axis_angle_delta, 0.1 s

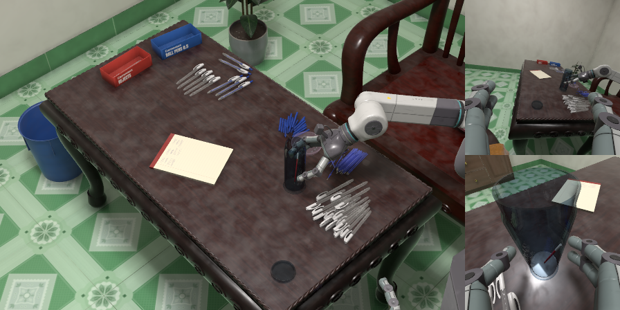R 589 -434 87, 80 13 -59, 16 -99 0, 74, tips 0 -47 146, 12 44 147, -12 44 147. L 495 97 256, 54 -83 -10, -82 -55 13, 126, tips 0 75 145, 12 -74 147, -12 -74 147. Camera 651 763 1412, 7 -68 -73, -100 -4 -6

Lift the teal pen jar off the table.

right position: 0.7 0.1 -0.2; rotation: 0.57 0.46 -0.68 0.6; gripper: 6.7; thumb: 0.0 0.2 0.0; index: 0.0 -0.5 0.0; middle: 0.0 -0.5 0.0
left position: 0.0 0.0 0.0
